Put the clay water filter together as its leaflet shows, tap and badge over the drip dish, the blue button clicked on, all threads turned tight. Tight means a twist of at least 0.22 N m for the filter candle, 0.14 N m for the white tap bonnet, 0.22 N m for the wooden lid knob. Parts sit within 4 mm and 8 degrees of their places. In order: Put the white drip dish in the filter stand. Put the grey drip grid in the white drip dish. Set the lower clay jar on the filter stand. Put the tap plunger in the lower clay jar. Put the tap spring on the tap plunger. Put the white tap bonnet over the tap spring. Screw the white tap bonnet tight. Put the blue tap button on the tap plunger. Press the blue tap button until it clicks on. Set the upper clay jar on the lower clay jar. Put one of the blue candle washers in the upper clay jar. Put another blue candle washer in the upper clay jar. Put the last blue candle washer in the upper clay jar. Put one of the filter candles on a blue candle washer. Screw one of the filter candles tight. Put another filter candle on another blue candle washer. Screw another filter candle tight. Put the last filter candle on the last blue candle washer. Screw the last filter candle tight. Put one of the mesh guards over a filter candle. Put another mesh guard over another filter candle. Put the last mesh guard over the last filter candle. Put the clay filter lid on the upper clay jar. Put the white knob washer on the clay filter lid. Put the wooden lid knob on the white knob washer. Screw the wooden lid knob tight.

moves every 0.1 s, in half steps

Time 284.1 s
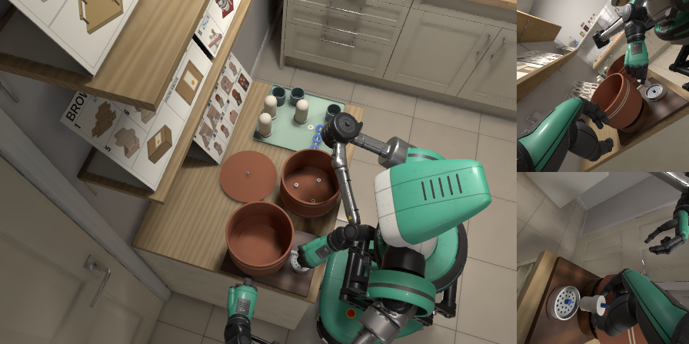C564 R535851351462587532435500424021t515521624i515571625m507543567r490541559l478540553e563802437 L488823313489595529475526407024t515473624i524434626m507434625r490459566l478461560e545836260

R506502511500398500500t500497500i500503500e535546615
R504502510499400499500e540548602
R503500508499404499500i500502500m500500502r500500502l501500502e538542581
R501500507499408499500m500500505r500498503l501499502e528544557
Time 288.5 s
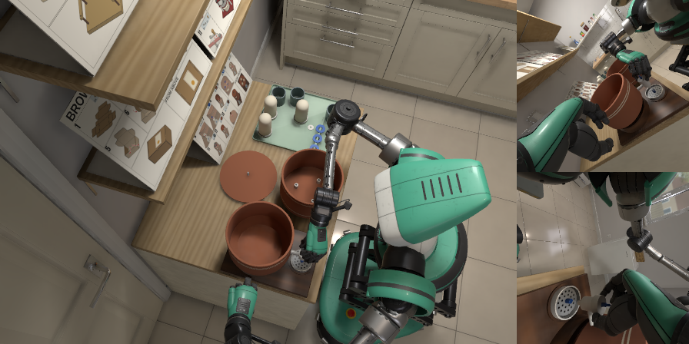C564 R535852352451587491518500402018t514524624i515569625m507544571r490540563l479539557e571820461 L488823313489595529475525407024t515473624i524434626m507434625r490459566l478461560e545836260

R503498492500594500500t502511498i501490498m500500497r500500497e480454460
R500498489501598501500m500500497r500500497l500500498e465458434
R499498490500602503500m500500497r500500497l500500498e460448407
R497496492500604503500e466432390
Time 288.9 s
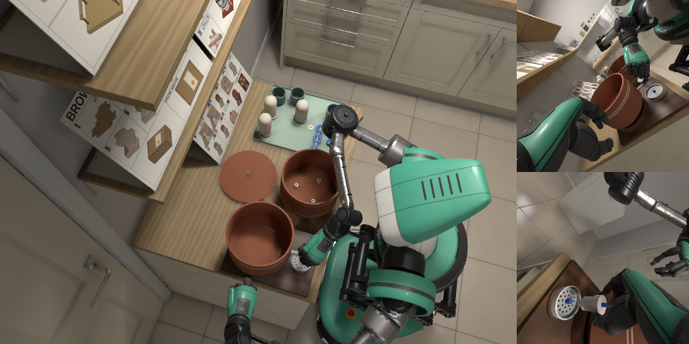C564 R535852351457587524452500412018t515524624i515569625m507544567r490540559l479539554e565811449 L488823313489595529475525407024t515473624i524434626m507434625r490459566l478461560e545836260

R496496493500600503500m500500497r500501497l500501498e473438383
R494496494501586501500t501508499i501493499m500500498r500501499e482458394
R497496497501554501500t500502500i500498500m500500501r500500501l500500501
R500496500501516501500t500499500i500501500
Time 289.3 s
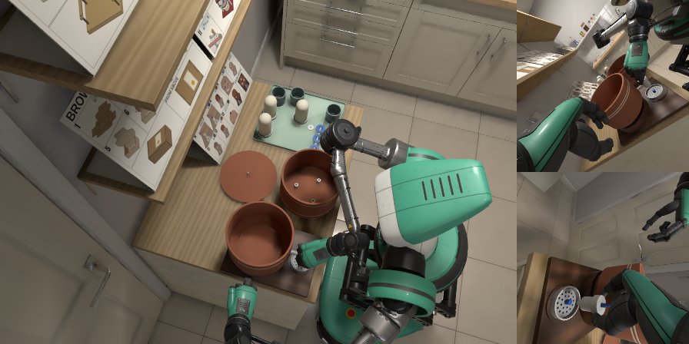C564 R535852351473587541416500445019t514522625i515569625m507544566r491541559l479540553e561802431 L488823313489595529475526407024t515473624i524434626m507434625r490459566l478461560e545835260

R506498503501470501500i500502500
R506500506501432499500t500499500i500502500
R507502510501408499500t500498500i500502500
R506500511499398499500t500496500i500503500
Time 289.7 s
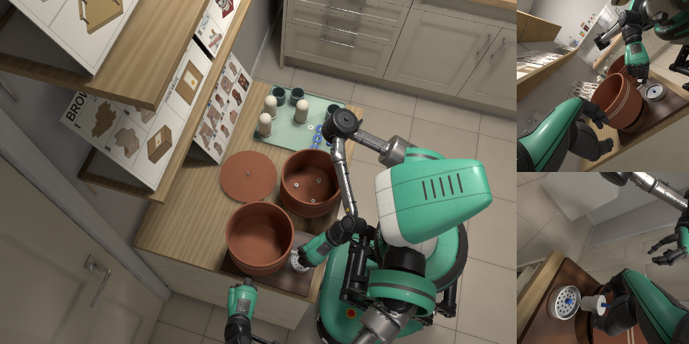C564 R536852351456587525451501413022t515521625i515572625m507544567r491540559l479540554e564806443 L488823313489595529475526407024t515473624i524434626m507434625r490459566l478461560e545835260

R506500508499398499500m500500501r500500501l500500501e540552602
R503500508499402499500t500498500m500500503r500500502l500500502e540538579
R500500508499406499500i500501500m500500505r500500503l500500503e530538555
R497498508499410499500m500500505r499500504l500500503
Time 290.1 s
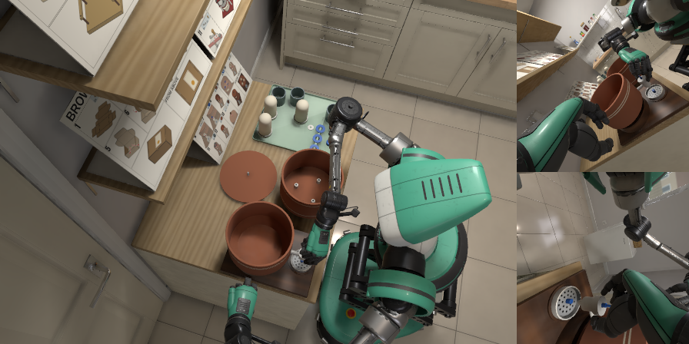C564 R536851352451587492517501401026t515518624i515574625m507544571r491540562l478540556e571815460 L488823313489595529475526407024t515473624i524434626m507434625r490459566l478461560e545836260

R496500507499412499500t500506500i500495500m499500505r500500505l500499504e494576506
R497500506499412499500
R499500504499424499500t500506500i500495500r500500502
R499498501499458499500t500501500i500499500
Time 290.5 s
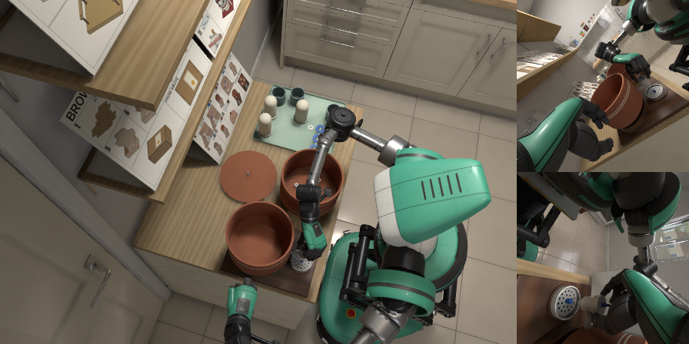C564 R535851353462586467566500425020t515522625i515570625m506544574r490540566l478539560e569828459 L488823313489595529475525407024t515473624i524434626m507434625r490459566l478461560e545836260

R500500497500500497500t500505499i501495499m500500499r500500499l501500499
R503500494501540499500t500509498i501491498m500500497r500500497l501501498
R504500493500568500500t500512497i501489497l501501497
R504498493500582500500t501512497i501491498m500500497r500500497e517430517
